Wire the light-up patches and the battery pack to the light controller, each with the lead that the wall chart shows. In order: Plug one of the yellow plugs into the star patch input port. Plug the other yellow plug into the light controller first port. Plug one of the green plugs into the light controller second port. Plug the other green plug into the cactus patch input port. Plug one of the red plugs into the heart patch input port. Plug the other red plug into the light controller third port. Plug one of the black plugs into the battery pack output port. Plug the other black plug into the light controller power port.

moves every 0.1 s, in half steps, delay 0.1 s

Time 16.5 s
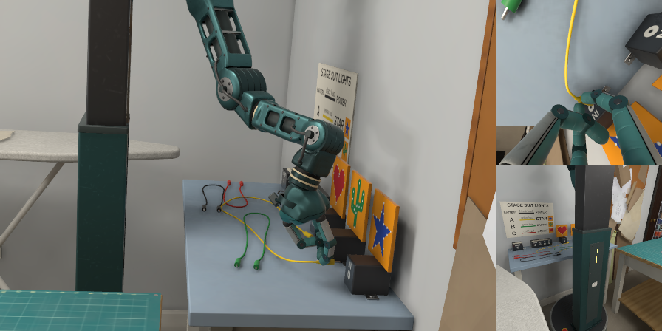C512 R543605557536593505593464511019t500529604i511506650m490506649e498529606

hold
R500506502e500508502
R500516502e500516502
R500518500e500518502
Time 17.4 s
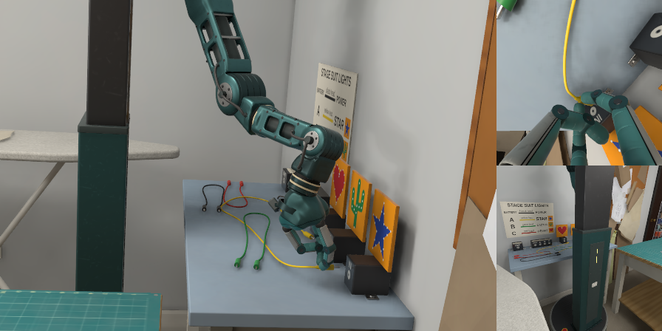C512 R543608557536593504593464511019t500529604i511506650m490506649e498532606

R501500496
R502502490500498502500
R503502482
R504504478500496502500
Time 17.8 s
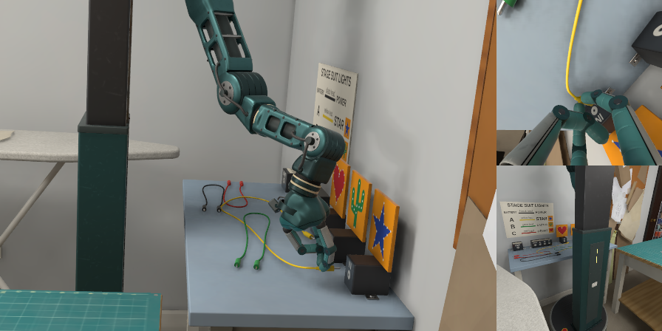C512 R543608556535594505593465511019t500529604i511506650m490506649e498531605

R504504478
R505502483
R506500489500498500500
R509500496
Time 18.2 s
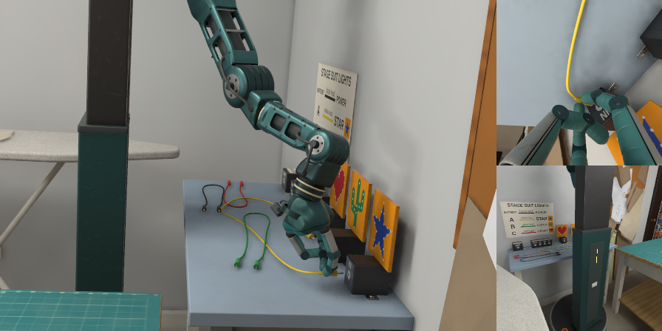C512 R544609552534594505593465513019t500529604i511506650m490506649e502527600

R509500498
hold
R502500500
hold
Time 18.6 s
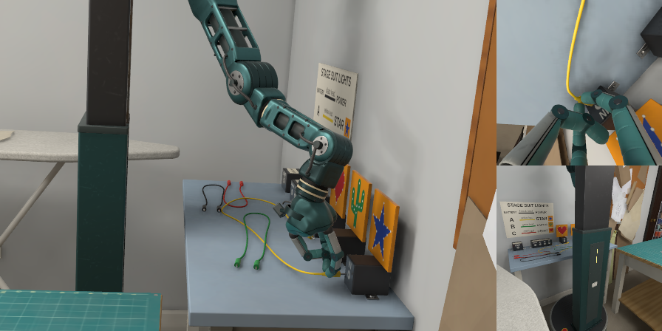C512 R545609551534594506593465514019t500529604i511506650m490506649e503525599

hold
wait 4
R502500498
R506500499
R510500500
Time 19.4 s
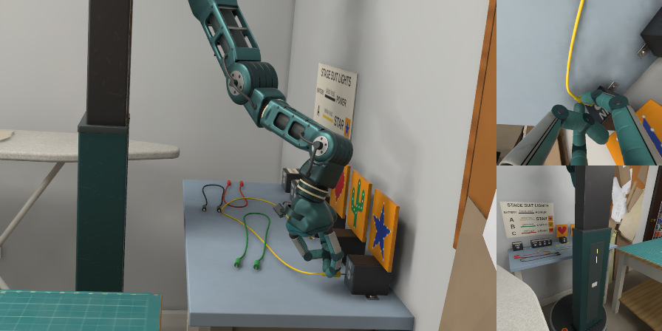C512 R545609552534594506593465514019t500529604i511506650m490506649e504525598

R512500502
R514500503
R516500501
R518500501
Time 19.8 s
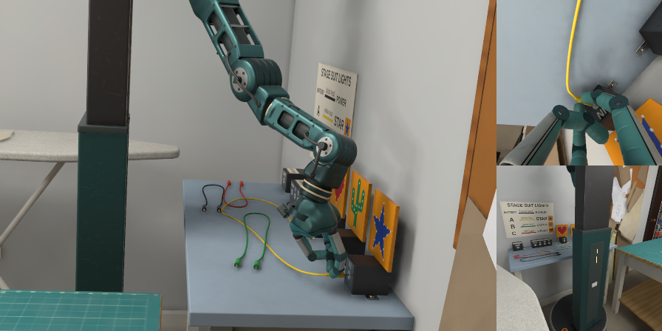C512 R547610552534594506593466513019t500529604i511506650m490506649e506523597

R518500501
R520498502
R520500502
R520498502
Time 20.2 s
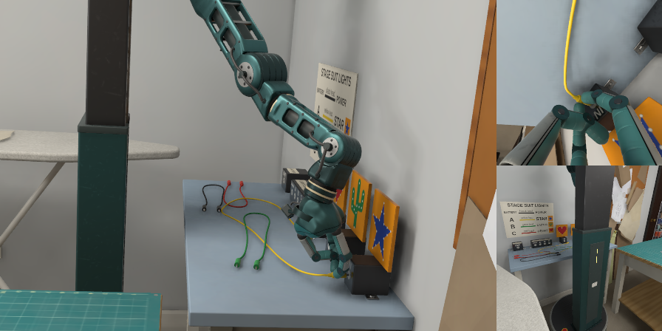C512 R549610552534594506593466513019t500529604i511506650m490506649e508520596

R518498501
hold
hold
hold
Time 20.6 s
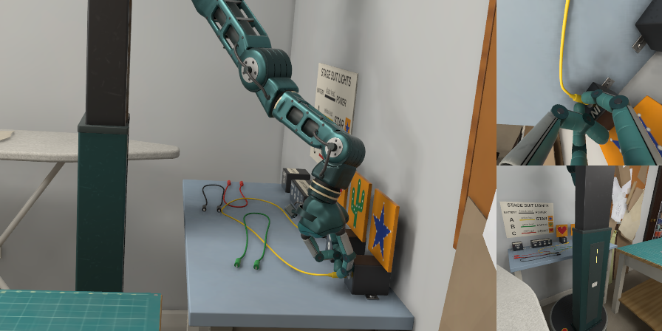C512 R551610552534594506593466513019t500529604i511507650m490506649e510517594

hold
hold
hold
hold
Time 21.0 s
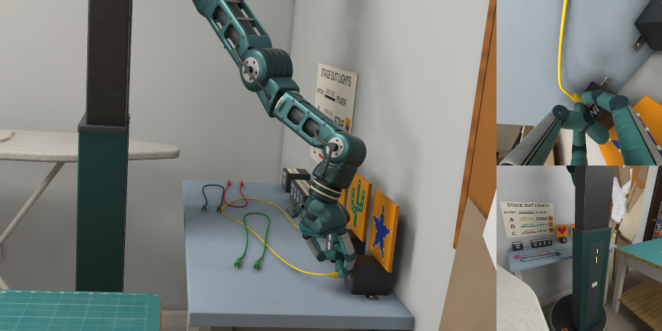C512 R552609552534594506593466514019t500529604i511506650m490506649e510517594

R502500500
R498498500
R496498501
R494500501
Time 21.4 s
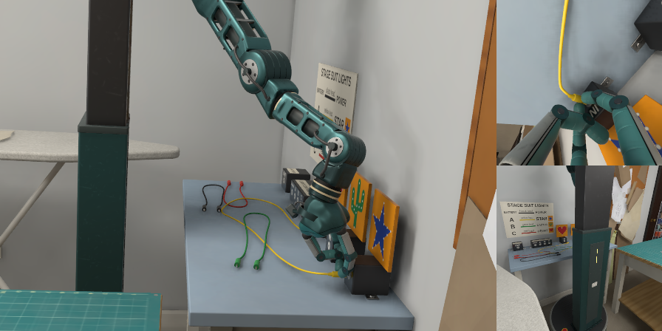C512 R552609552534594506593465514019t500529604i511506650m490506649e510518595

hold
R494500499
R494500499
hold
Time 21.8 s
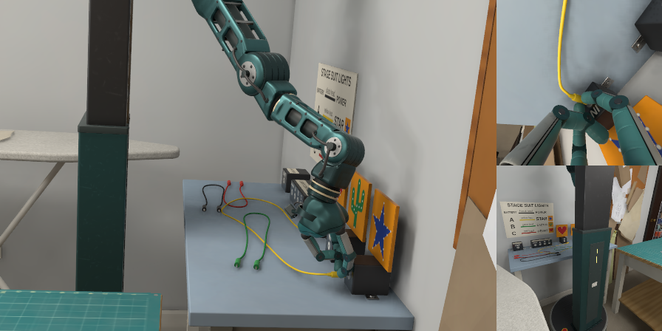C512 R551609552534594505593465514019t500529604i511506650m490506649e509519596

hold
hold
hold
Rt500500501i508505499m492504499
Rt500500502
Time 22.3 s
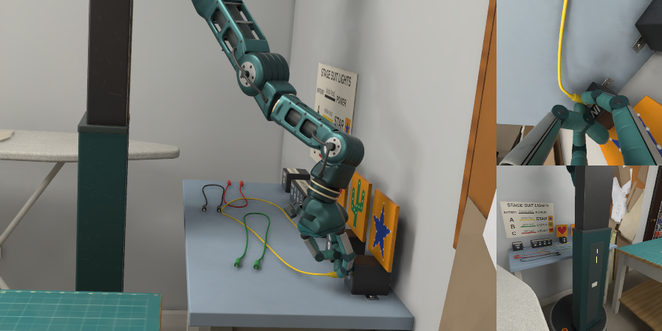C512 R551609552534594506593465514019t500529604i511506650m490506649e509520596

Ri508504499m492504499
Rt500500502i504502502m494503502
Ri499499503m499501504
Rt500500498i496498502m503498502
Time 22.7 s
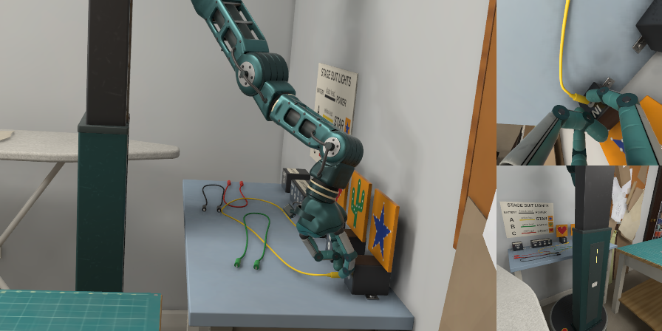C512 R550609552534594506593465514031t500529606i519511649m482510648e508520596

Rt500499497i497498502m503498502
Rm502499502
hold
Rt500500501
hold
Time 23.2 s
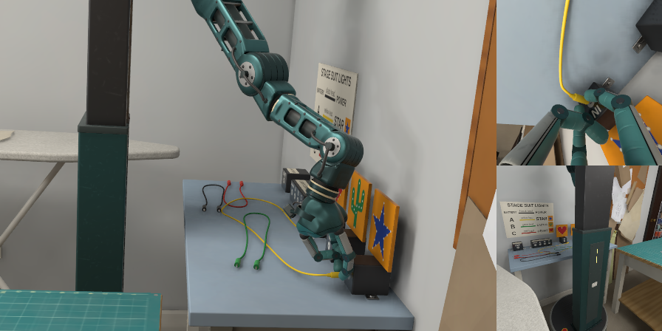C512 R550609552534594506593465514027t500529605i516509652m484509653e508520596

Rt500501502
hold
R494500501500502500500t500500502
R488500500t500500501
R478502500500504498500
R473502501499504496500
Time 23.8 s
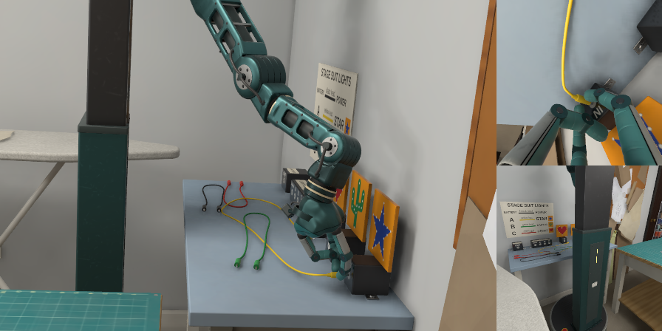C512 R549609552534594505593465513027t500529607i516509652m484509653e507521597

R477504502499504496500
R486502501
hold
R498500498
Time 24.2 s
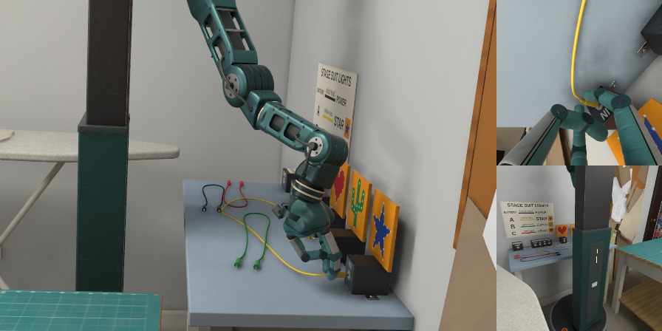C512 R545610552537593504592463510027t500529607i516509652m484509653e502527600

R500500498
hold
hold
hold
hold
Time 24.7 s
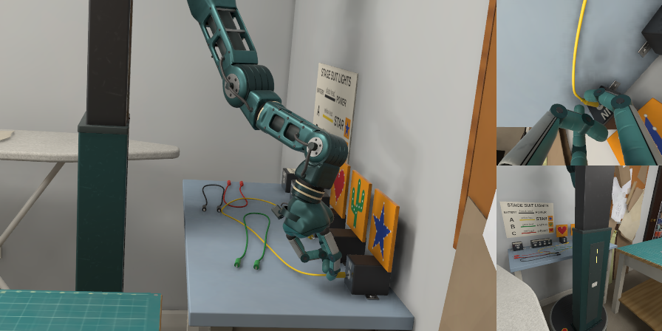C512 R545610552537593504592463510027t500530607i516509652m484509653e502527600

Ri492495500m508495500
Ri484491491m516491491
Ri484491490m516491490
Ri486492490m514492491
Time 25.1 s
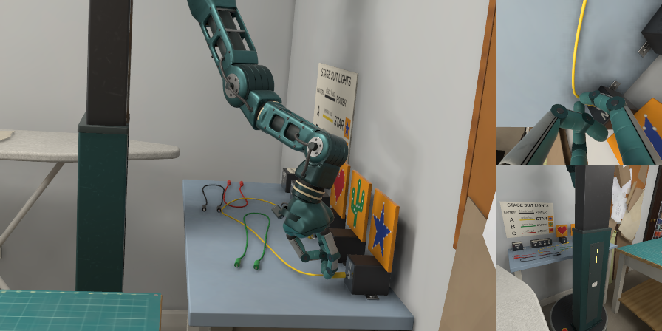C512 R545610552537593504592463510015t500529607i508504650m492504650e502527600

Ri485491489m515491489
hold
Rt500500498
hold
Rt500500498
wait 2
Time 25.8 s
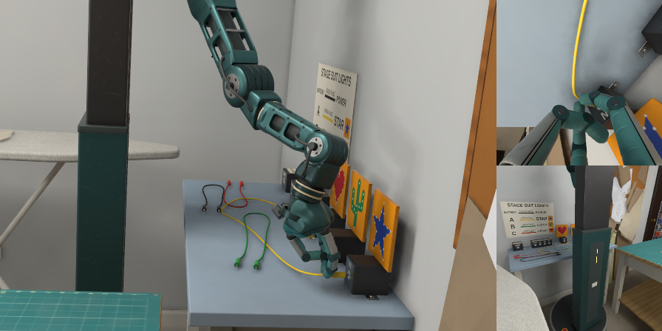C512 R545610552537593504592463511015t500529604i508505649m492504650e502527600

hold
R510500502
R518500503
R524498502500500498500
R530498502t500500502
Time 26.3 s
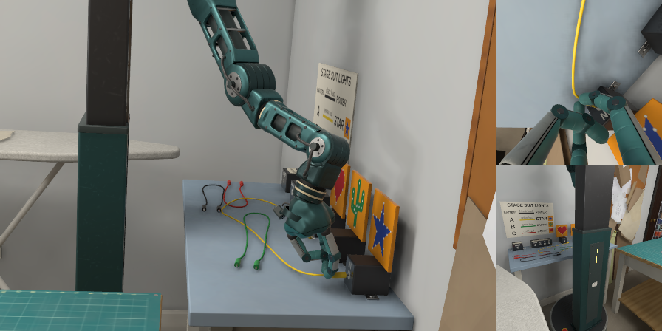C512 R545610552536593504593464510015t500529604i508505649m492504650e503526599

R532498502t500499500
R535496500t500499499m514492490
R535496500
R532496502
